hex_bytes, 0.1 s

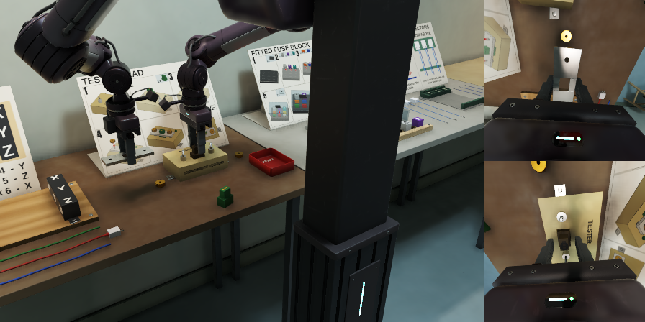R -137 526 1175, 1 100 0, -54 0 84, 42. L -300 486 1026, 0 100 0, 55 0 -84, 41. Base. Camera 602, -1 44 90, 100 1 0

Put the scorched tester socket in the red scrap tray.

8008008008008008009D8800800800800800800B75800800800
